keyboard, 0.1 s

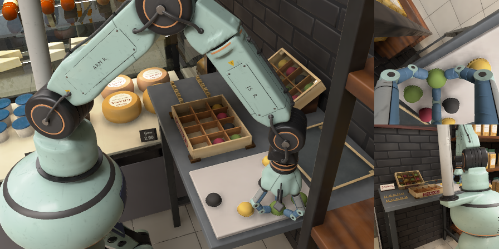R 175 731 581, 0 100 0, -70 0 71, 35, tips 0 -26 132, 22 12 133, -22 12 133. Base. Camera 732, -4 61 79, 100 7 0

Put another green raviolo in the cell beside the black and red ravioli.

> x15 thumb 0 -1 0 index 2 1 0 middle -1 0 0
